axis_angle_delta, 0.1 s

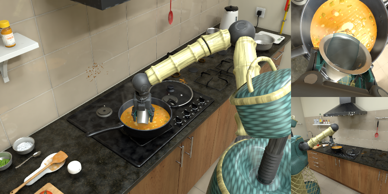R 592 -464 150, 5 -16 -99, -96 -27 0, 70. Base. Camera 162 608 1098, 29 -76 -58, -94 -35 -1

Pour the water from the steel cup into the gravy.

position: 0.0 -0.1 -0.3; rotation: 0.98 0.21 0.00 5.2; gripper: 6.0
base: 0.0 0.0 0.0
